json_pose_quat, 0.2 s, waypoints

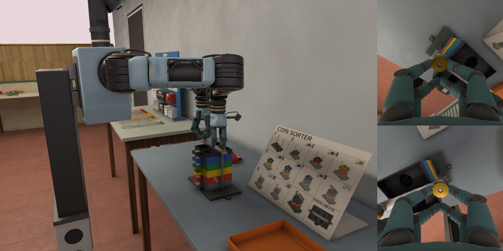R 460 -86 220, 0 0 -100, -41 -91 0, 21, tips 18 -18 130, 19 19 131, -19 5 125, -19 -5 125. L 467 53 220, -1 0 -100, 57 -82 0, 20, tips 18 17 130, 19 -19 131, -19 -5 126, -19 5 126. Base. Camera -83 -973 567, 41 88 -25, 90 -43 -2
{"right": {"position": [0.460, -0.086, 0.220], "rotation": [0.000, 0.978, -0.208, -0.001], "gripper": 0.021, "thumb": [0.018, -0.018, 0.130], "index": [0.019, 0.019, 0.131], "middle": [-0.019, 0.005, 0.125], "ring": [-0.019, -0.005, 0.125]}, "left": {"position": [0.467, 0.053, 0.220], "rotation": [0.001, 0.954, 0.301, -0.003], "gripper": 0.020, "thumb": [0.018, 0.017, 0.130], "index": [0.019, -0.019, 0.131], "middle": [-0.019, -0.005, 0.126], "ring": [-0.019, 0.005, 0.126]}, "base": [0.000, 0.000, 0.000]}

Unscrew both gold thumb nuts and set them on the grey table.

{"right": {"position": [0.458, -0.098, 0.221], "rotation": [0.000, 0.997, 0.074, -0.001], "gripper": 0.006, "thumb": [0.019, 0.017, 0.108], "index": [0.019, -0.030, 0.090], "middle": [-0.019, -0.028, 0.096], "ring": [-0.019, 0.028, 0.096]}, "left": {"position": [0.475, 0.048, 0.220], "rotation": [0.002, 0.827, 0.563, -0.003], "gripper": 0.005, "thumb": [0.019, -0.019, 0.108], "index": [0.019, 0.031, 0.090], "middle": [-0.019, 0.030, 0.094], "ring": [-0.019, -0.030, 0.095]}}
